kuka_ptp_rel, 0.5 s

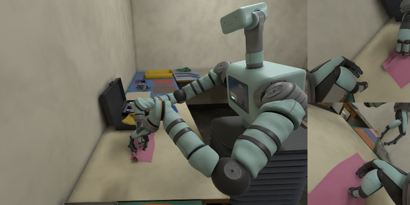R joints 65 20 -35 61 102 -89 -30, 582 -20 22, 0 0 -100, 0 100 0, 38, tips 12 14 104, 18 64 105, 3 65 105. L joints 58 45 -36 107 71 -108 88, 575 162 121, 0 0 -100, -100 0 0, 22, tips 13 -22 104, 18 -56 105, 3 -57 106. Torso joints 187. Base. Camera 493 706 548, 2 -93 -38, -100 -1 -4

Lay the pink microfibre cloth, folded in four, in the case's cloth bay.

R: PTP_REL {A1 -0.25, A2 -0.40, A3 0.00, A4 -0.75, A5 -0.43, A6 0.54, A7 -0.88}
R: GRIP(37.9)
L: PTP_REL {A1 0.01, A2 -0.03, A3 -0.01, A4 -0.05, A5 -0.02, A6 0.02, A7 -0.03}
